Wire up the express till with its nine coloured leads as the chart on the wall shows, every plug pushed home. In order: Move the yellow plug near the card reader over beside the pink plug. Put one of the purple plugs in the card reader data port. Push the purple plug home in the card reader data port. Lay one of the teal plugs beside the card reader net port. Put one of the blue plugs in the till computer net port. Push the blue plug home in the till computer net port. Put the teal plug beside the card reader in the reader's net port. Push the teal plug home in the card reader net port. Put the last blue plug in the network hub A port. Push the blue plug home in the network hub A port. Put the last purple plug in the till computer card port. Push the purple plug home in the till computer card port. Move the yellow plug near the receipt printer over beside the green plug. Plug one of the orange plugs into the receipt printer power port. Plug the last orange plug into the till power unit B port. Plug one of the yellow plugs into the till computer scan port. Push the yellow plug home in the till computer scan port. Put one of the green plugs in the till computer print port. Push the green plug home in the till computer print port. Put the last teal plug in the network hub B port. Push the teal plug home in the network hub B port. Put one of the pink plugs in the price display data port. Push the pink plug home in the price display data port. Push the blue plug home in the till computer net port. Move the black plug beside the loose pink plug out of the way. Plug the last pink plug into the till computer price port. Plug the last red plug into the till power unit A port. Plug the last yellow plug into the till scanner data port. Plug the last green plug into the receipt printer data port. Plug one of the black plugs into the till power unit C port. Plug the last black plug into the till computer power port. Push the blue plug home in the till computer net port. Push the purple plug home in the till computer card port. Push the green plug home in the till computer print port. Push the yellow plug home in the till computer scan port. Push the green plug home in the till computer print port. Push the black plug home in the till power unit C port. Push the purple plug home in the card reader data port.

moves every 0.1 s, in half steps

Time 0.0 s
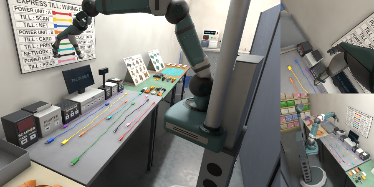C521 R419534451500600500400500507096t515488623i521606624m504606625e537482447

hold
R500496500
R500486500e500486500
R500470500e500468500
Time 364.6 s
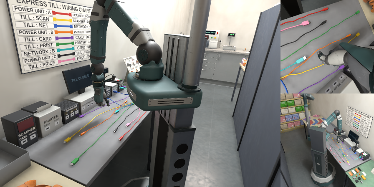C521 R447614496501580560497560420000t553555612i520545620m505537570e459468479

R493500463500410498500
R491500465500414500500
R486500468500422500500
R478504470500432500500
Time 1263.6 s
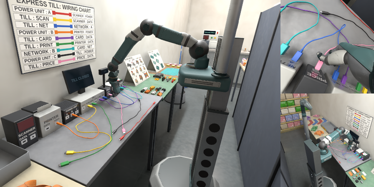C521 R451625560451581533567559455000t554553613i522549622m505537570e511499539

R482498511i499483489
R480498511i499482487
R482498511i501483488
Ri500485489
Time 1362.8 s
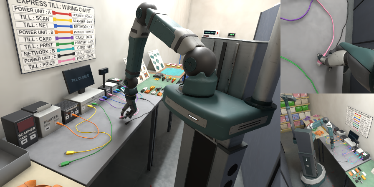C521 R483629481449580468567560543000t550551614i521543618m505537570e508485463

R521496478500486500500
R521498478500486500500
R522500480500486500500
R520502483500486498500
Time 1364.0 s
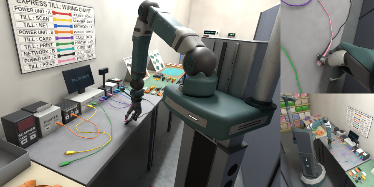C521 R491629473457580458557560556000t550550615i520542618m505537570e510483463

R496504499503488503500
R498504499505490503500
R498506499505492503500
R498508499502494501500
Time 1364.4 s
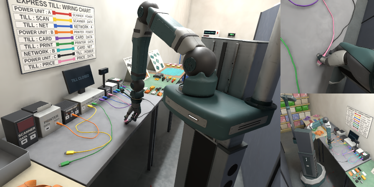C521 R490630472458580458551559562000t550550615i520542618m505537570e509484463

hold
R500500500500498500500
hold
hold
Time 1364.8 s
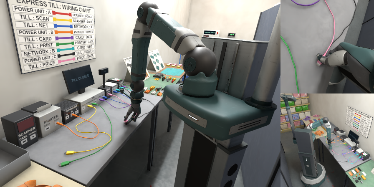C521 R490631472459580457550559563000t550550615i520542618m505537570e509484463

hold
hold
R500502500t495499502i500503502
R500506500t496497502
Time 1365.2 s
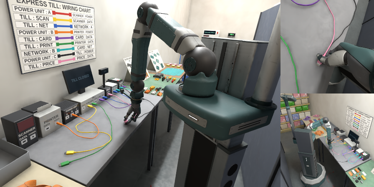C521 R490631472459580457550559563000t550549615i520542618m505537570e509484464

R500506500i500503502
R500508500t496498502
R500508500500500500500i500503501
R501508498i500502501
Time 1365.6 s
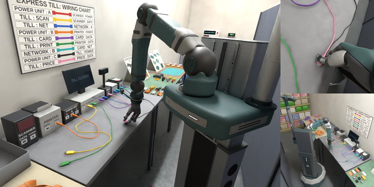C521 R490632473458580458550559563000t550547616i520541618m505537570e509485464

hold
hold
hold
R501506496
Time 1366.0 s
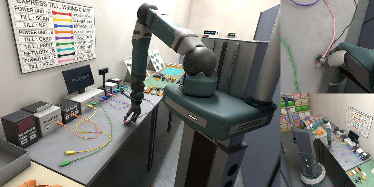C521 R490632473458580458550559563000t550547616i520540617m505537570e509485464

R503506495
hold
hold
hold
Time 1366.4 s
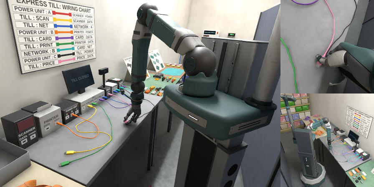C521 R491632472458580458550559563000t551546616i520540617m505537570e509486464

hold
R501500498
R501496498
R500492498
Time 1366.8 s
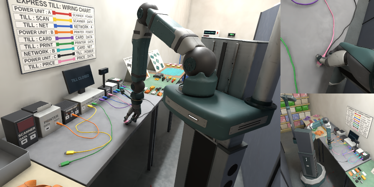C521 R491631472458580457550559563000t551546616i520542618m505537570e509485464

R500490498
hold
hold
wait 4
Rt491500502
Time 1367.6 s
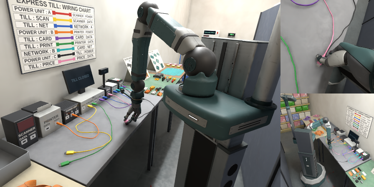C521 R491630472459580457550559563000t550547616i520543619m505537570e509484463

hold
hold
hold
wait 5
R503500497
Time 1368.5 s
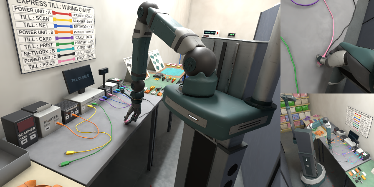C521 R491630472459580457550559563000t549546616i520543619m505537570e509484463

R507500496
hold
hold
hold
Rt495500501
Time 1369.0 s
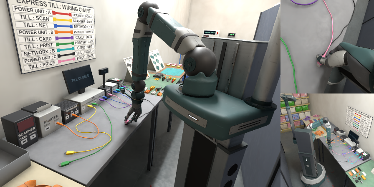C521 R492630472459580457550559563000t549546616i520543619m505537570e509484464

R500504500
R500506500
R500506500
hold
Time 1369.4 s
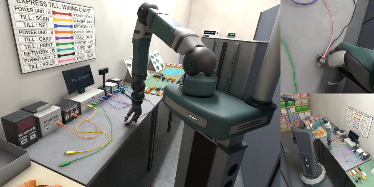C521 R492631472458580457550559563000t550546616i520542619m505537570e509485464

Rt497501501
hold
hold
hold
hold
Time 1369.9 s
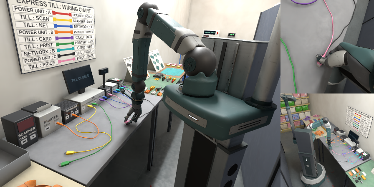C521 R492631472458580457550559563000t550546616i520542619m505537570e509485464

R501504498
R501506498
hold
hold
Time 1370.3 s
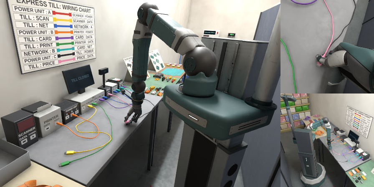C521 R492632472458580458550559563000t551545616i520542618m505537570e509485464

hold
R501506498t497501501
R503508495
hold
